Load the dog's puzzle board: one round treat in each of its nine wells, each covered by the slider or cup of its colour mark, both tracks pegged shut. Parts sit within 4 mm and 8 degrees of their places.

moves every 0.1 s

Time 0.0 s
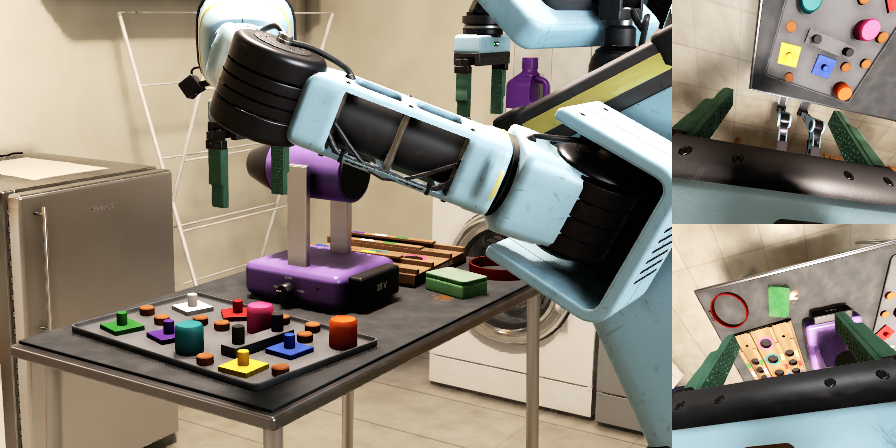C511 R559543686500600500444500417110e636494683 L472562587500600500555500583110e484520513

hold
R500497500 L500497500
R500491500e501490497 L500491500e497505502
R501484499e502481495 L501483500501500501500e496504503
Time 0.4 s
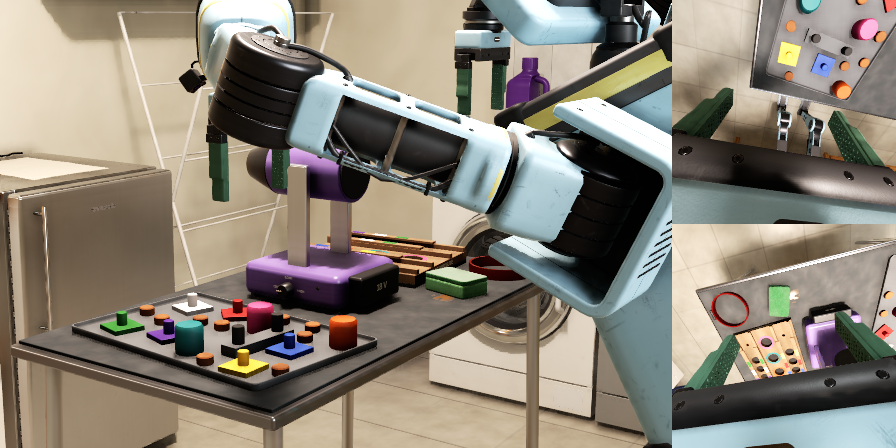C511 R559540686500600500444500417110e636492683 L472559588500600500555500583110e483520513

R501477499501500501500e502475494 L500477499e498496502
R501473499e502474494 L500472499e500490504
R501473500e501473494 L500472500e502487504
R501475500500500500500e501474494 L501475500500500501500e503484503
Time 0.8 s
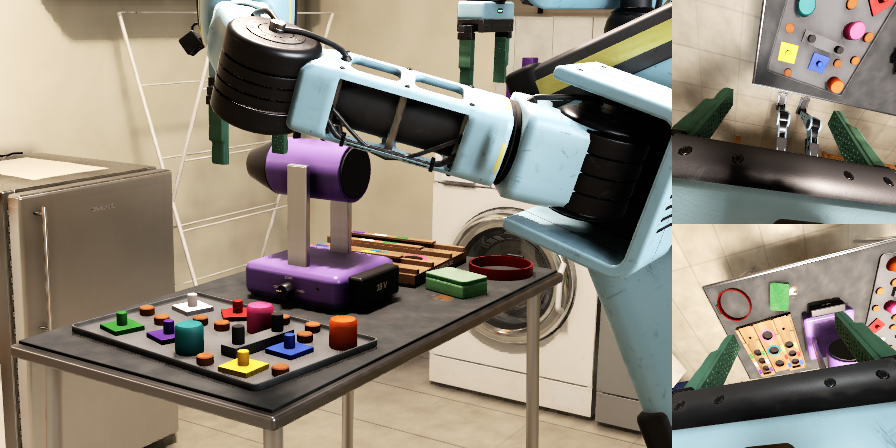C511 R560529685499600501444500417110e637481680 L472547587499600501555500583110e483517514

R500476500e501475494 L500477500e504483502
R501478499500500501500e501476495 L500478500e505483502
R501479499e502475494 L500478500e506482501
R501479500e501475494 L501479500e507481500
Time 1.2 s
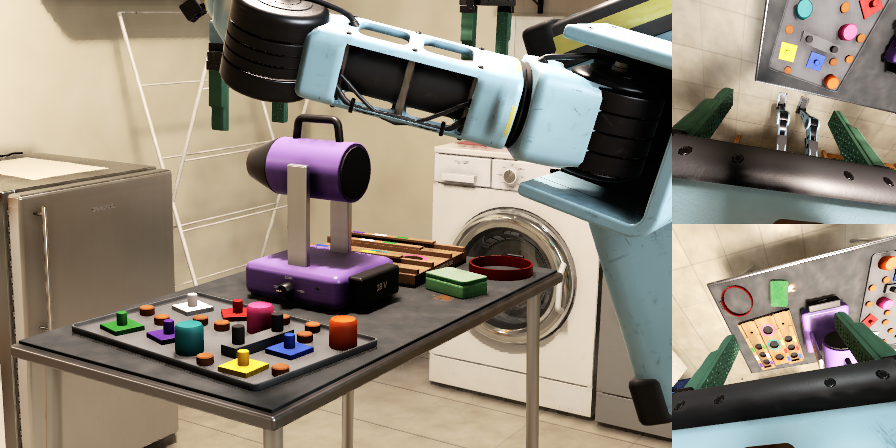C511 R560518685498600501444500417110e638470678 L472537587498600501555500583110e485509515

R500480500e500476494 L501480500e508481500
R500480500e499476493 L500480500e509481501
R500482501e499478492 L500482500e511482502
R499485501e497480493 L499485501e512483502
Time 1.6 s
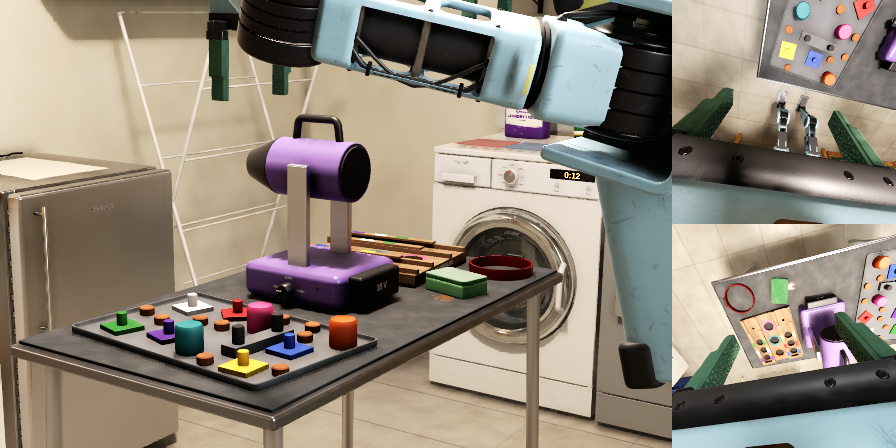C511 R560510685498600501444500417110e638459674 L473528587498600501555500583110e489500516

R498491501500500499500e495484493 L499492502500500499500e513486503
R497499502499500498500e493491496 L498501502499500498500e510494504
R497504502e494499500 L498506501e504502504
hold
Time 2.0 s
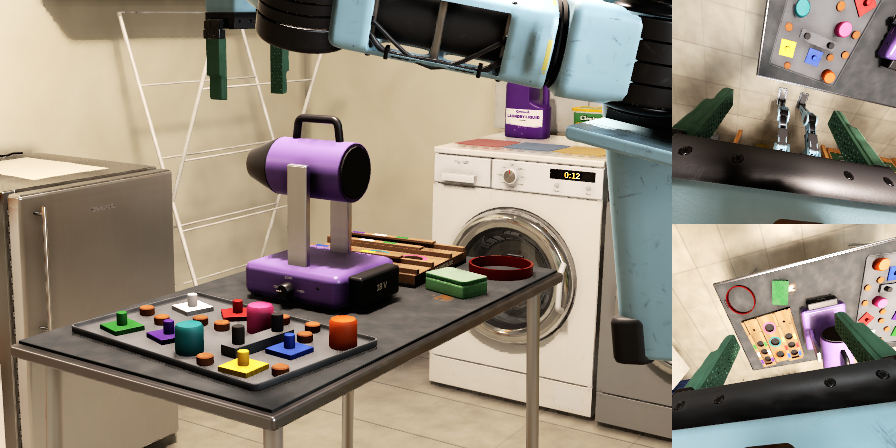C511 R559510686500600500444500417110e635455673 L472529588501600499555500583110e493497518

R500499500
hold
hold
R499504501500500499500 L499504500500500500500e497506501
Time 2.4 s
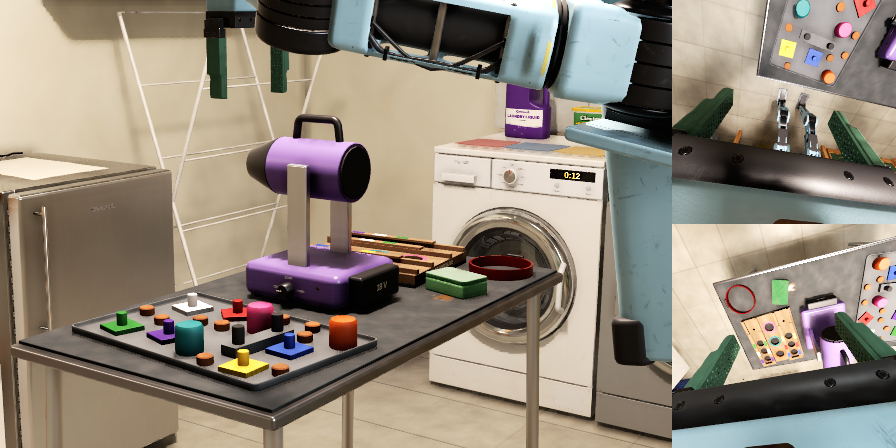C511 R559510686500600500444500417110e635456673 L472528587500600500555500583110e493498518

R497514503499500498500e496512509 L498516502499500499500e491520503
R497522502e497521513 L498524501499500498500e486532504
R500518500e503521512 L499518500e485533502
R503505498501500502500e508513505 L501503499501500502500e490521500
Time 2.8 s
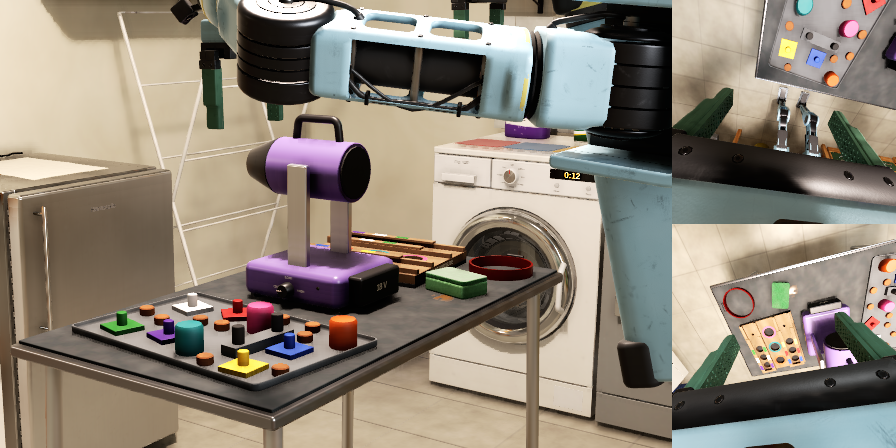C511 R558519687502600499444500417110e634463677 L471538588502600499555500583110e488510519

R504494496502500503500e508503500 L504493498501500503500e496508500
R503493497 L503492498501500502500
hold
hold
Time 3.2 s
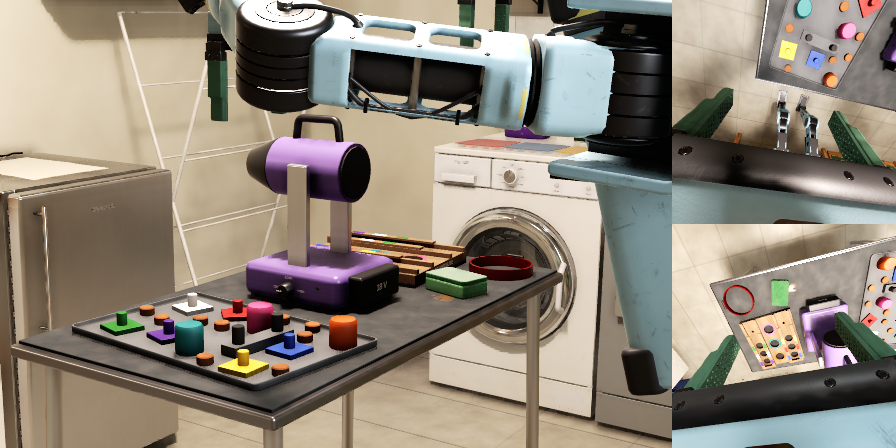C511 R559517686499600501444500417110e636464677 L472535587500600500555500583110e487511519

hold
hold
B500499504
B500498511
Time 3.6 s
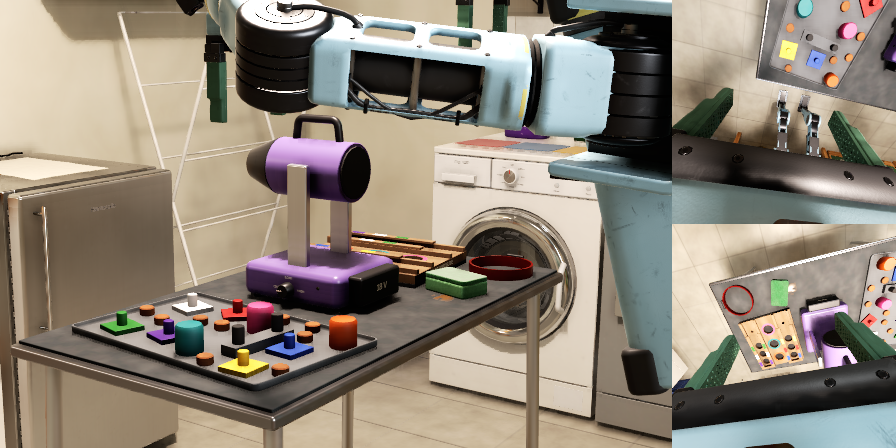C511 R558517685500600501445500417110e636464678 L472535586500600500555500584110e487511518

B500497520
B500496528
B500494536
B500493544
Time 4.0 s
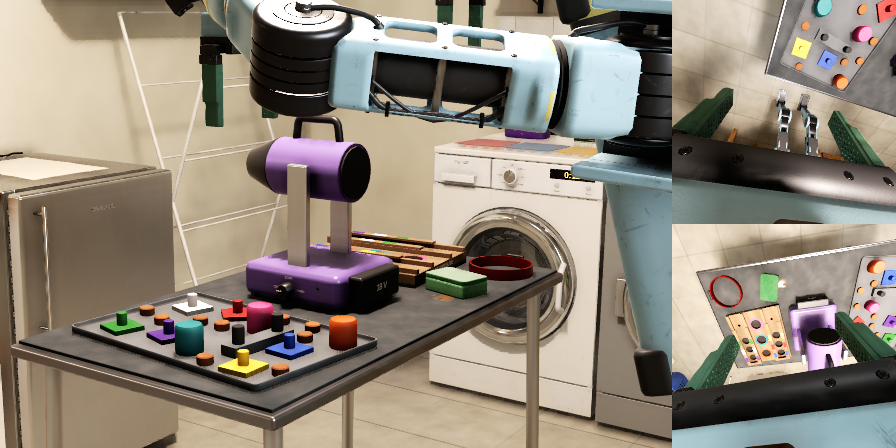C511 R548517682500600500453500412110e627464681 L471536575500600500546500589110e492511510

B500492550
B500491556
B500490562
B500489568
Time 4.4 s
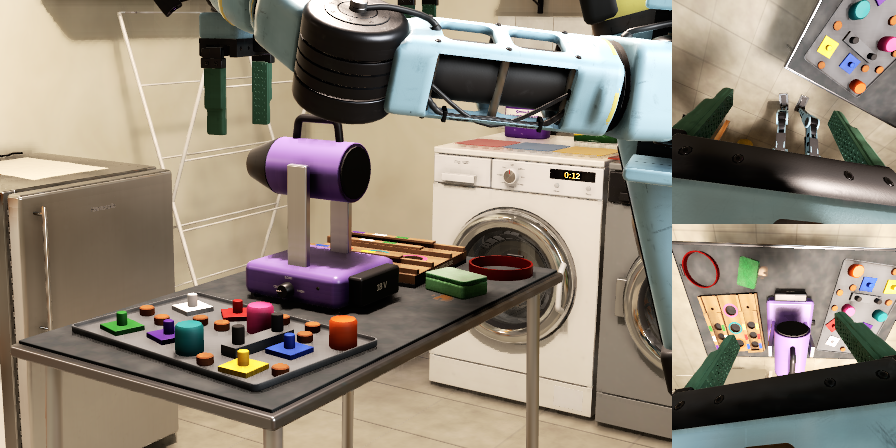C511 R529517672500600500469500405110e609464685 L472536554500600500530500595110e504511494

B500488573
B500487577
B500487579
B500487581
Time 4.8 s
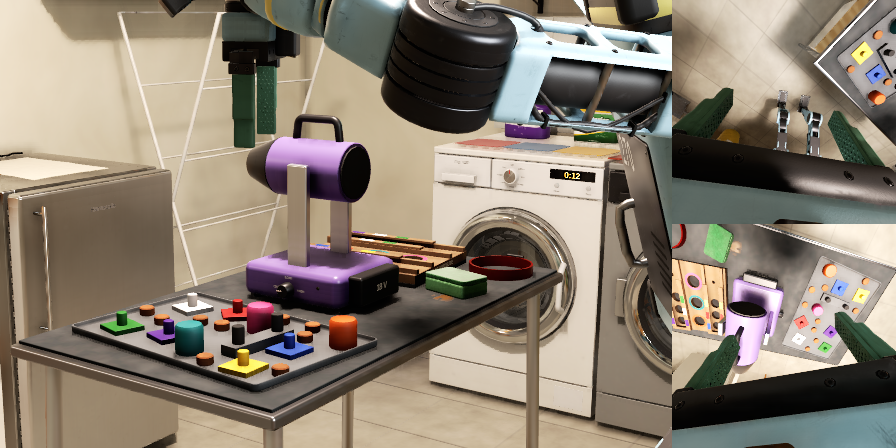C511 R508517655500600500492500400110e583464685 L480535526500600500507500600110e524511476

B501487583
B501486583
B500486582
B500487582
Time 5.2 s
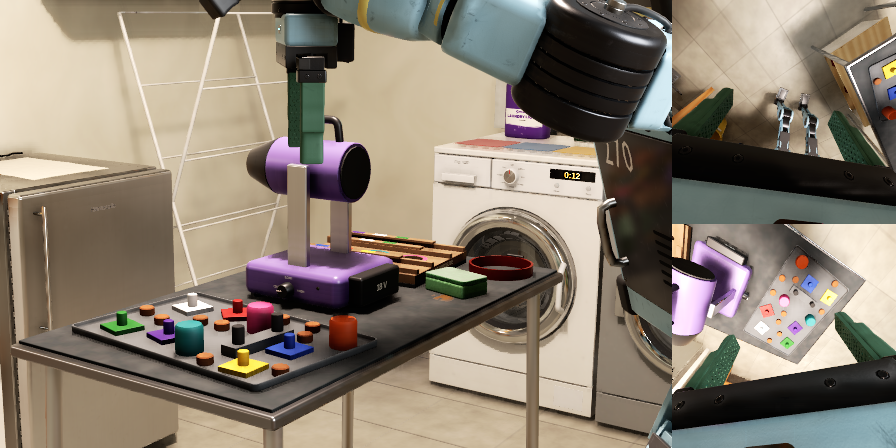C511 R490517631500600500517500401110e555464679 L495536500500600500482500598110e550511462

B500487580
B501487578
B501488573
B500489568
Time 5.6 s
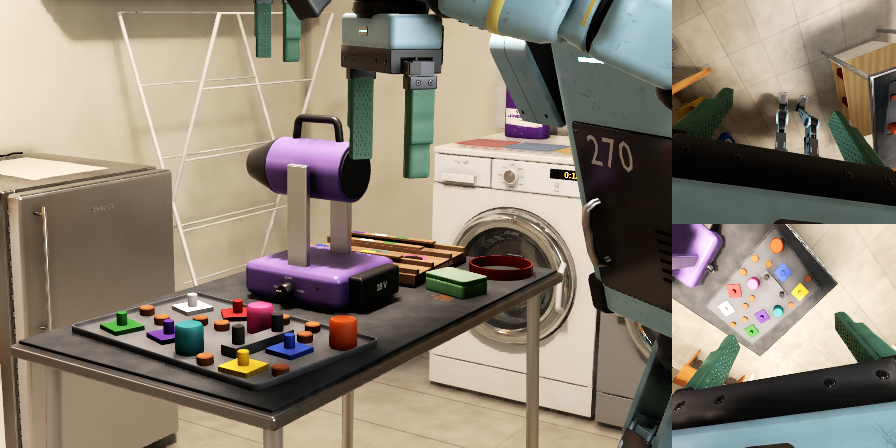C511 R479517606500600500539500408110e531464668 L514536479500600500460500592110e577511455

B500490565
B500491558
B500492552
B500493545
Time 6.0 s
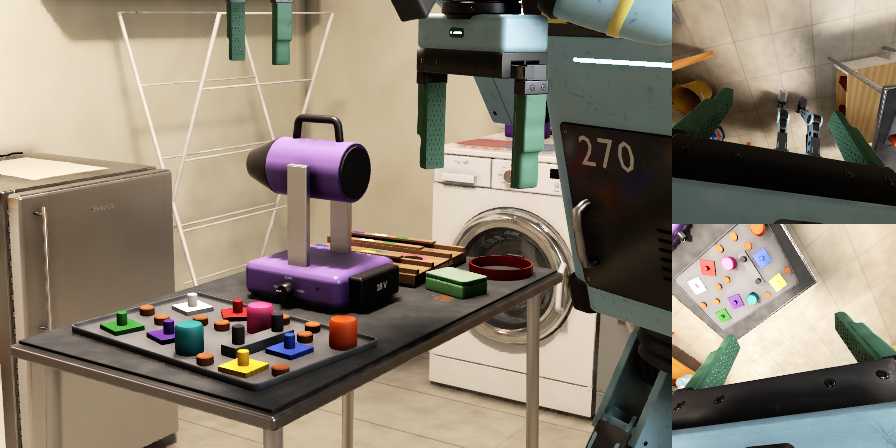C511 R476517586499600500554500416110e515464655 L532535467500600500445500584110e599511454

B500493538
B500495530
B500496522
B500498514
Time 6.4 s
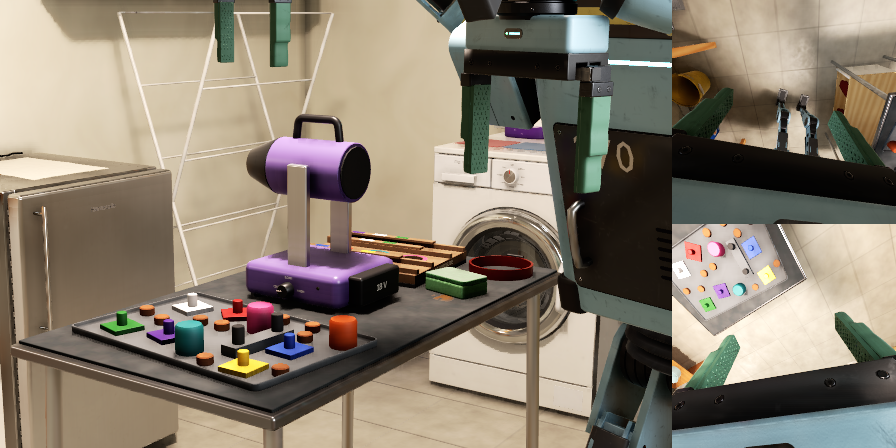C511 R475517576499600500561500421110e508464647 L541535463500600500438500579110e610511455

B500499507
hold
hold
hold
R498507502500499500460e494508504
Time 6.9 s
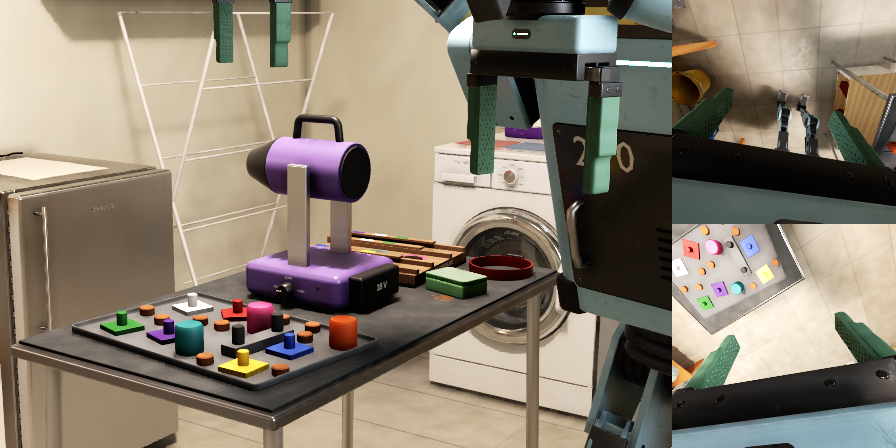C511 R475517575499600500562500421110e507464646 L541536462500600500438500578110e611511455

R496516505500497500460e489515508
R493529509500496500460e488518511
R491539512500495500460
R490546513500494500460
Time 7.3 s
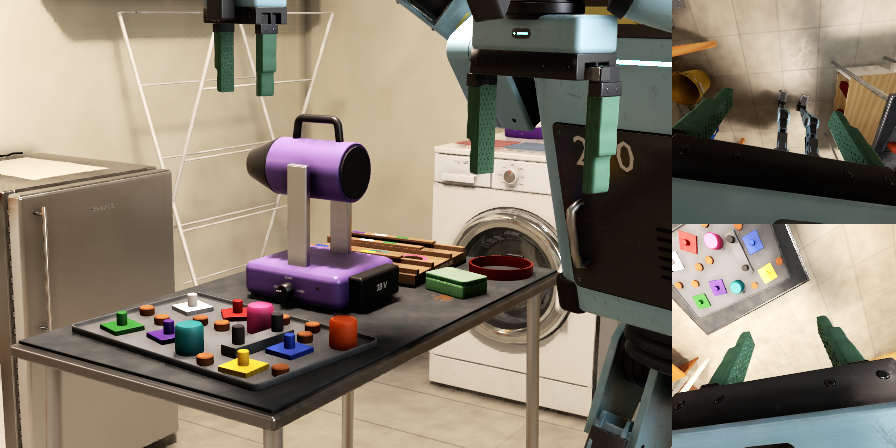C511 R472528579499600500566500425066e502471650 L541535462500600500438500578110e611511455

R490547513500494500470
R490548513500494500500
R490548513500495500500
R490548514500495500500
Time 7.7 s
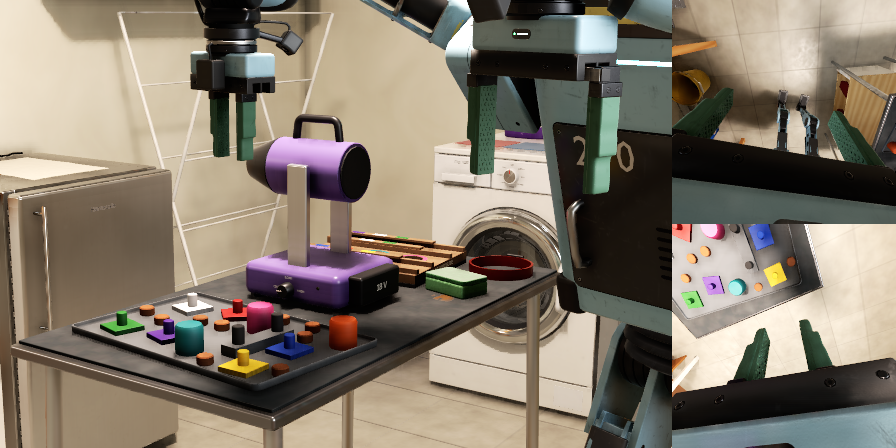C511 R467549584500600500572500431036e497480654 L541536462500600500438500578110e611511455

R490547513500494500500
R490548513500494500500
R490548513500495500500
R490548513500495500500
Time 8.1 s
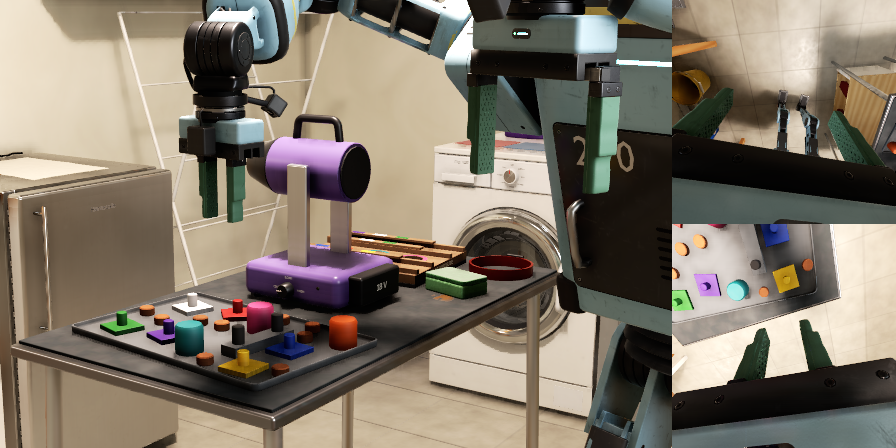C511 R463570590500600500578500437036e493488655 L541535462500600500438500578110e611511455

R490548513500494500500
R490548513499494500500
R491547512499495500500
R491547512500495501500
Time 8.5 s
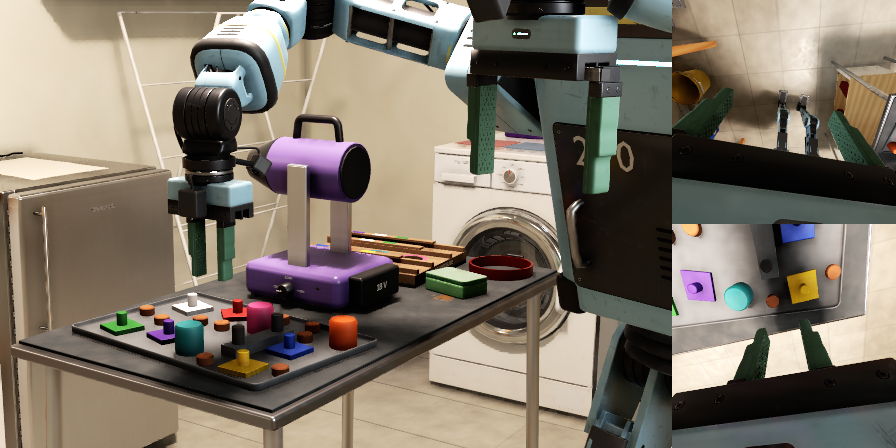C511 R458591595501600500583499444036e490498654 L541535462500600500438500578110e611511455

R492544511500495501500
R494533508500495500500
R496520505500496500500
R498509502
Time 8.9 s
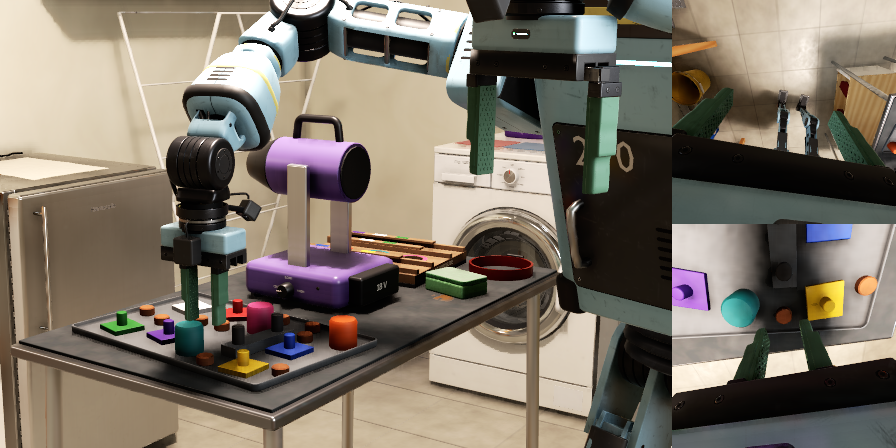C511 R456606598501600500587499450036e488505652 L541535462500600500438500578110e611511455

hold
R500500500
hold
hold
Re500490492
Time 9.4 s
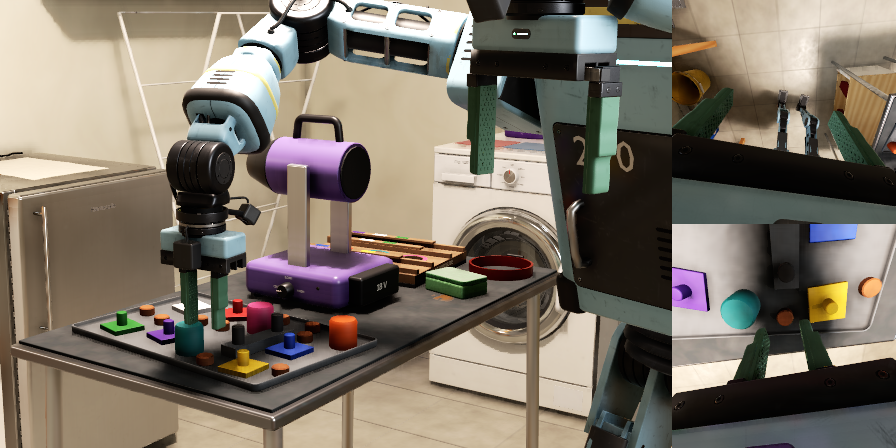C511 R456607599500600500587500450036e487505651 L541536462500600500438500578110e611511455

Re499483483
R500499499e500480480
Re500483479
Re501483478
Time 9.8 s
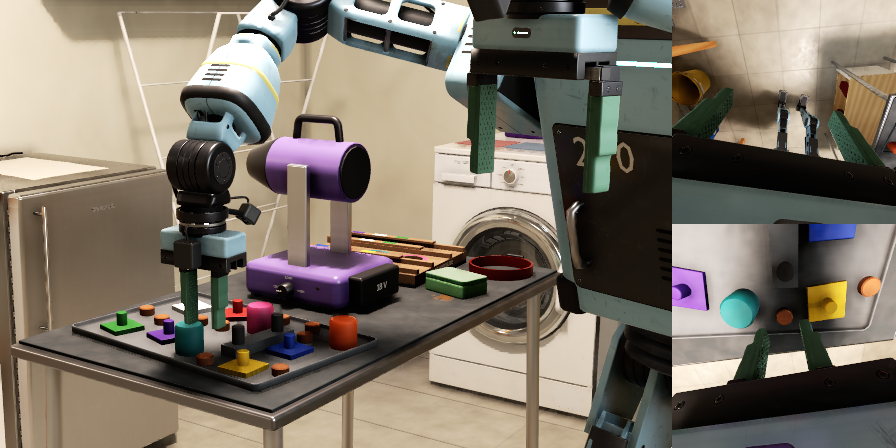C511 R456607598500600500587500450036e488497643 L541535462500600500438500578110e611511455

Re501486477
Re502486477
Re502488478
hold
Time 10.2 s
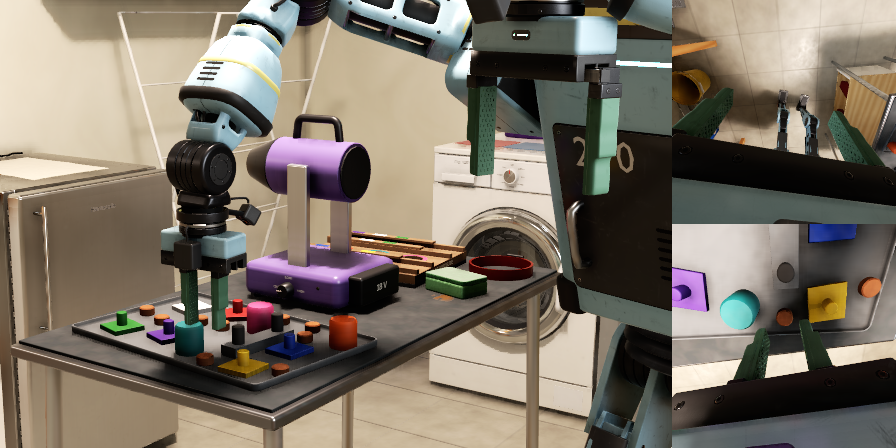C511 R456607599500600500587500450036e488492634 L541536462501600500438500578110e611512455

R499499500
hold
hold
hold
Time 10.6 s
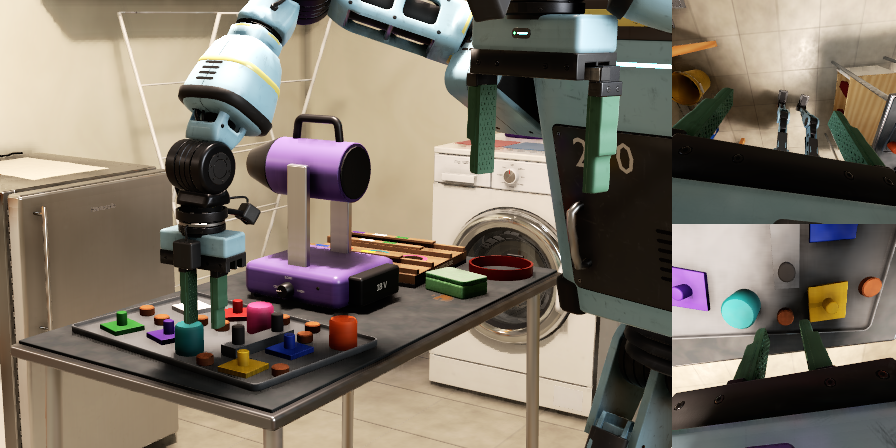C511 R455606599500600500587500450036e489491633 L541535462500600500438500578110e611512455

R500511499
R500521499499500500500e494519502
R500524499e494521504
R500520500e495519504
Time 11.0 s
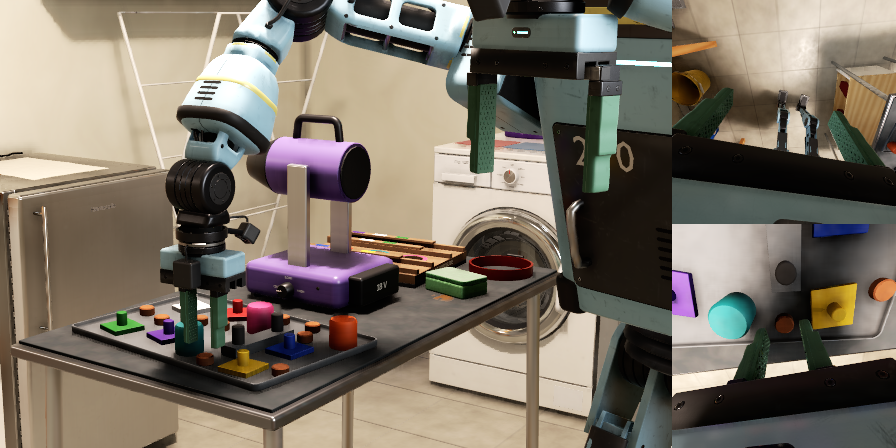C511 R455614598500600499587499450036e487497634 L541535462500600500438500578110e611511455

R501515500e496516504
R500508500e498510505
R500504500e499506504
R500503500e500503504
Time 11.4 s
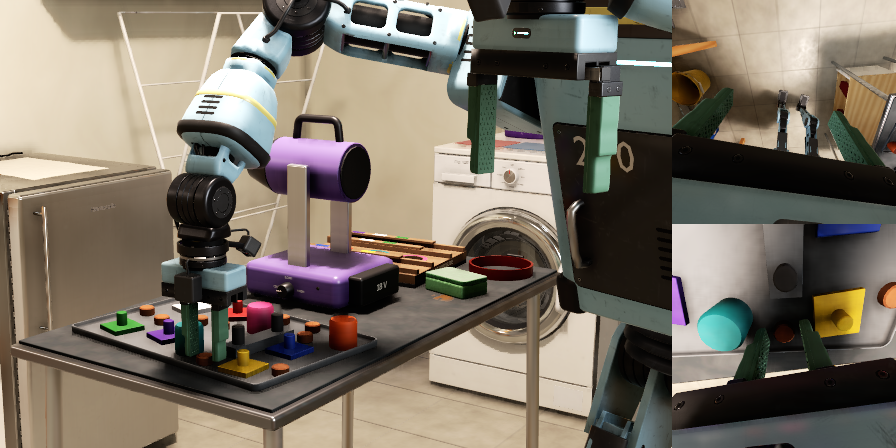C511 R456618598500600499587499450036e485502635 L541535462500600500438500578110e611511455

Re500502503
hold
hold
R500500500500500500481
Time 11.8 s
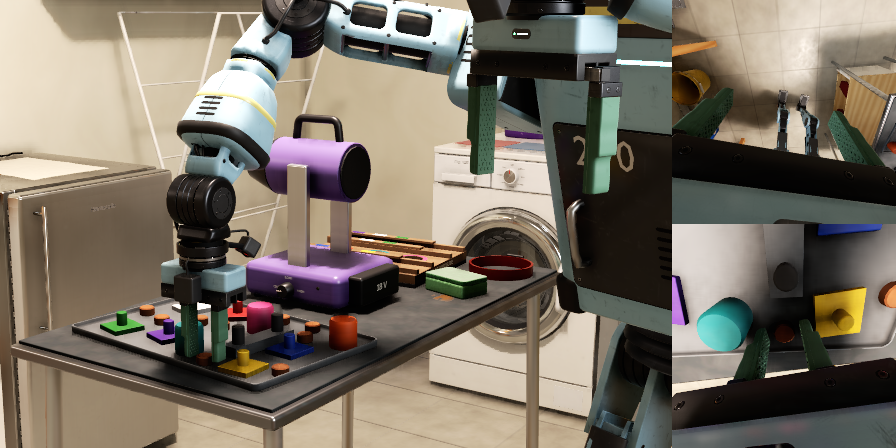C511 R455618598500600499587499450036e485503636 L541536462500600500438500578110e611511455

hold
hold
hold
R500498500
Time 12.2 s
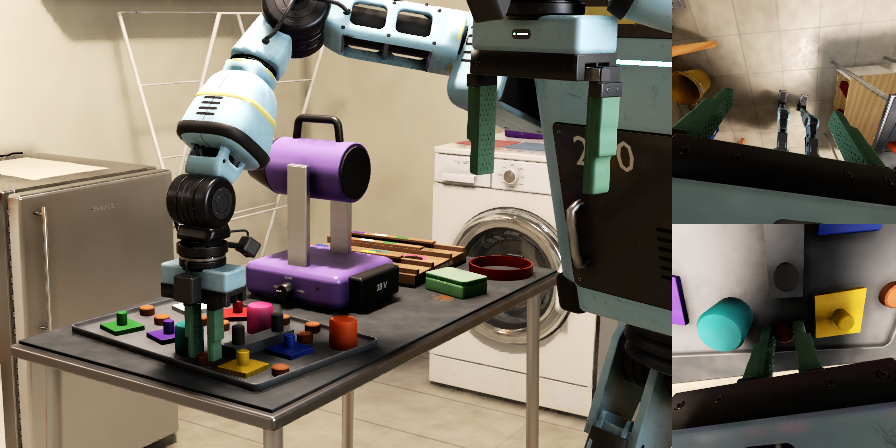C511 R455618598500600499587499450022e485503636 L541536462500600500438500578110e611511455

R501492500500500500492
R503483501e503491512
R510472505500499500500e507483523
R520464510499499500504
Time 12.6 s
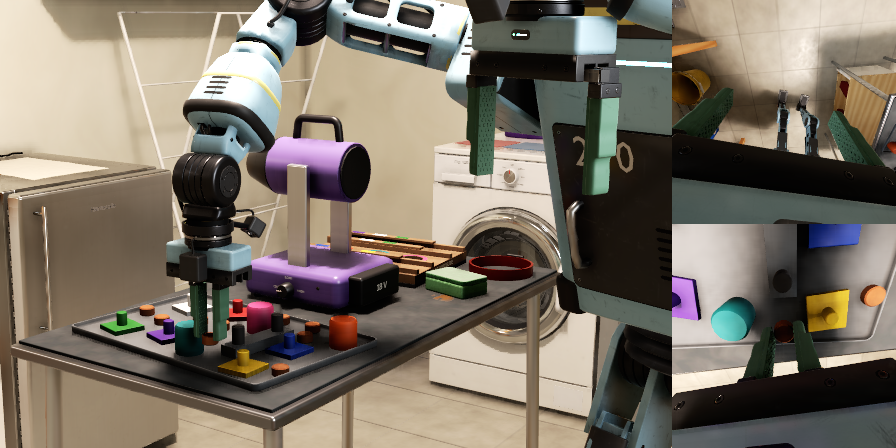C511 R458609600500600499587500451022e487498641 L541536462500600500438500578110e611511455

R532468515499498500500
R542478519499497499500
R547488521498497498500e517478527
R548494522498497498500
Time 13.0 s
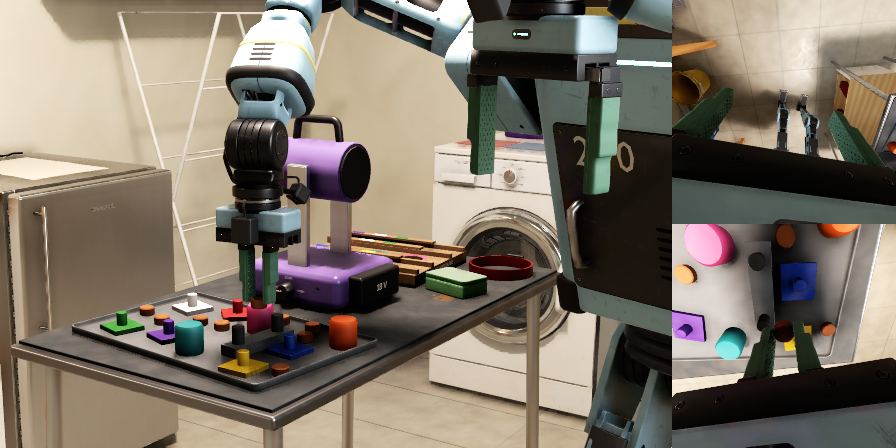C511 R476600608501600496589498454022e494486654 L541536462500600500438500578110e611511455

R549498523499497497500
R550500523499497496500e513488516
R547503526500498496500
R544504530501499495500
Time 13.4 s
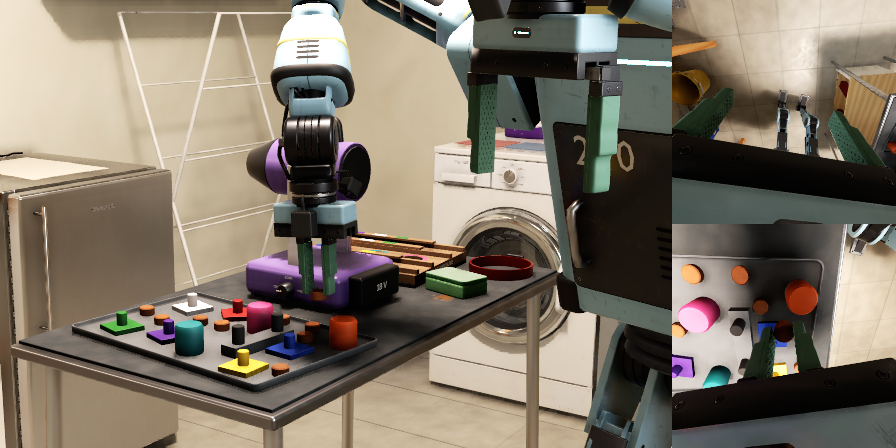C511 R496601620506600495590493457022e500481662 L541535462500600500438500578110e611511455

R541506534501499494500
R537508537501499494500e510497514
R533509539501500494500e509496510
R530508539501501494500
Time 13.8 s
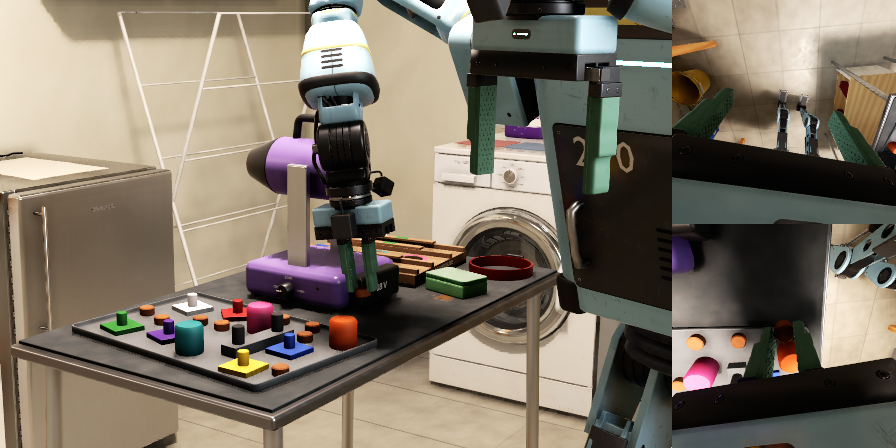C511 R511604637514599496589485458022e504479669 L541536462500600500438500578110e611511455

R531507539501501494500
R533506540501501494500
R535505540501501495500
R536503540501501496500
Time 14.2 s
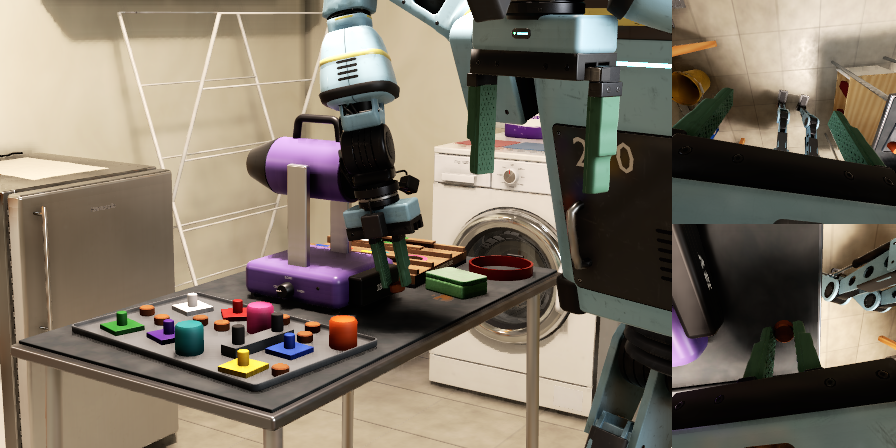C511 R526607654522598497587479456022e508478672 L541535462500600500438500578110e611512455

R537501539500502497500
R536500540500502497500
R533499543501502498500
R528497545
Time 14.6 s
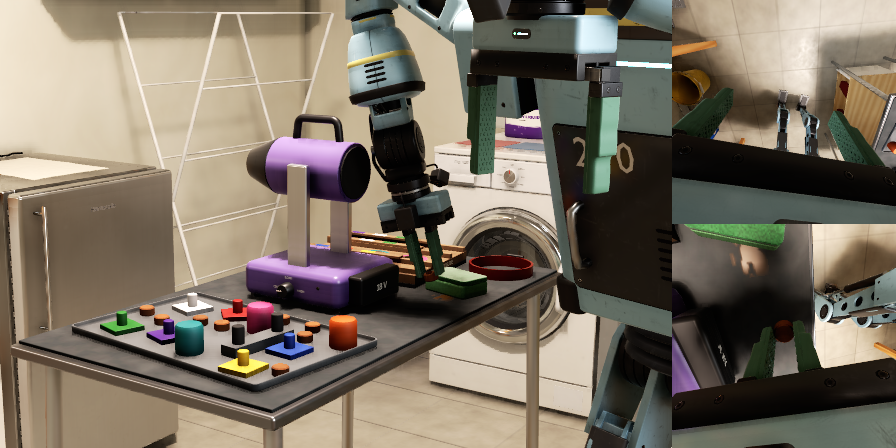C511 R540606672524597496585477453022e514478679 L541536462500600500438500578110e611512455

R522494547501502501500
R515492550501502503500
R506491551500501504500
R498491552500501505500
